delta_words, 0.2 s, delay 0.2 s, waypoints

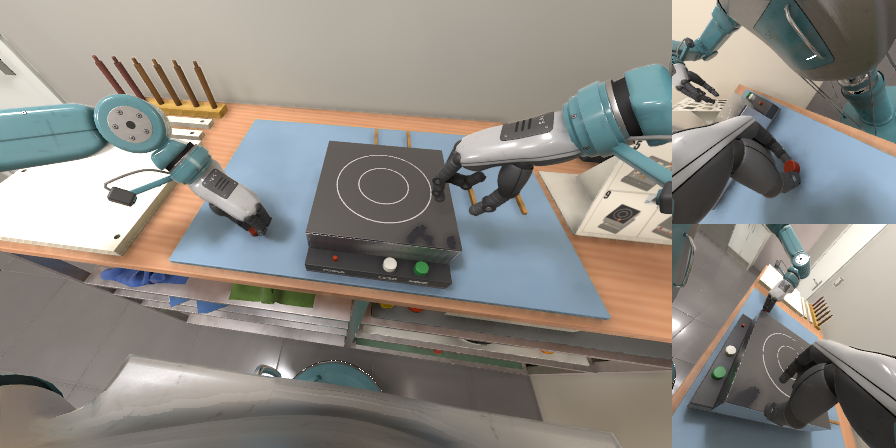R 180 250 215, 2 100 4, -87 0 49, 21, tips 15 22 124, 15 72 125, 6 43 75. L -160 362 243, 4 99 11, -93 0 36, 6, tips 15 -32 124, 16 -62 125, 7 -44 72. Base. Camera 391, 0 82 57, 100 0 0

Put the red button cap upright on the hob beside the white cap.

R right 0 tipaway 0 open 1t500499501i499500500m499500499 L up 18 close 6t501485496i502515495m500500495 B500500500
